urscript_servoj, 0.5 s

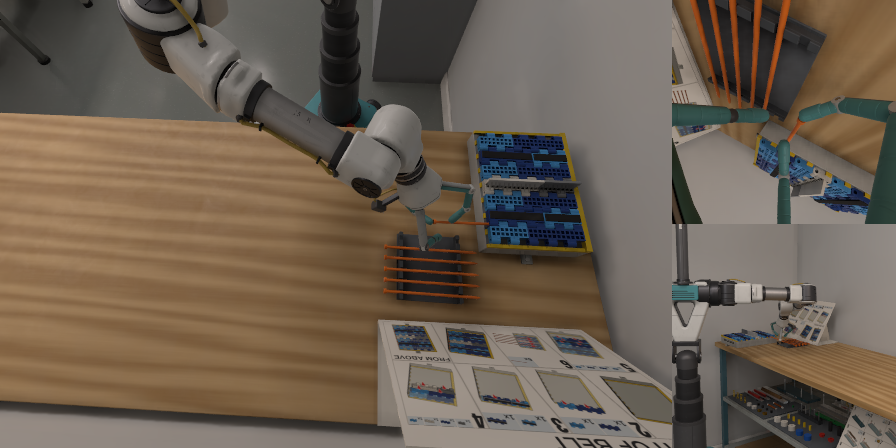R joints 88 87 -101 93 -94 39 78, 591 -501 38, 58 5 -81, -29 94 -15, 40, tips 0 -26 167, 23 13 167, -23 13 167. Torso joints 347. Base. Camera 511 -807 682, -19 28 -94, 84 55 0
servoj([1.5437, 1.5117, -1.7695, 1.6298, -1.6334, 0.6850, 1.3667])
rq_move(197)
set_thumb([0.000, -0.026, 0.167])
set_index([0.023, 0.013, 0.167])
set_middle([-0.023, 0.013, 0.167])
set_torso([0.347])
set_base([0.000, 0.000, 0.0000])

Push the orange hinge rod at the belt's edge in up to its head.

servoj([1.6005, 1.3438, -1.8113, 1.5282, -1.6605, 0.7039, 1.4606])
set_base([0.000, 0.000, 0.0001])
